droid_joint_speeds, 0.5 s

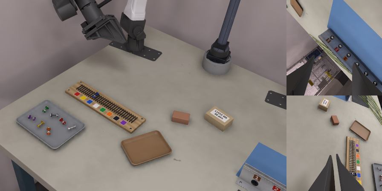R joints -31 -11 128 79 40 35, 252 -244 160, 24 75 -61, 89 8 45, 9. L joints -41 -15 130 47 37 -20, 307 349 119, 66 -47 -58, 4 80 -60, 75. Camera 1044 211 733, -68 -32 -66, -47 88 6

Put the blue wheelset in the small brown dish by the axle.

[0.43, -0.05, 0.06, -0.57, 0.65, -0.17, 0.87, 0.00, 0.00, 0.00, 0.00, 0.00, 0.00, 0.00]
